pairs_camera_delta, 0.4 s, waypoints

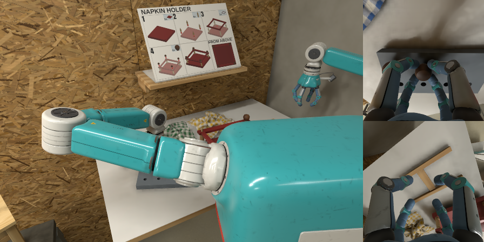R 542 -86 995, 4 87 49, -79 33 -52, 51, tips 0 -32 123, 32 0 123, 0 32 123, -32 0 123. L -85 173 860, 4 88 47, 69 -37 63, 24, tips 0 18 123, 19 0 123, 0 -19 123, -19 0 123. Base. Camera 603, -4 -87 -49

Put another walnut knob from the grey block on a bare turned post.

R: position x=+0 y=+0 z=+0 grip=-1 thumb thumb_x=+0 thumb_y=+0 thumb_z=+0 index index_x=+0 index_y=+0 index_z=+0 middle middle_x=+0 middle_y=+0 middle_z=+0 ring ring_x=+0 ring_y=+0 ring_z=+0 | L: position x=+0 y=+0 z=+0 grip=-17 thumb thumb_x=+0 thumb_y=-10 thumb_z=-5 index index_x=-13 index_y=+0 index_z=-6 middle middle_x=+0 middle_y=+14 middle_z=-7 ring ring_x=+13 ring_y=+0 ring_z=-6 | base forward=+0 left=+0 turn_left=+0.0
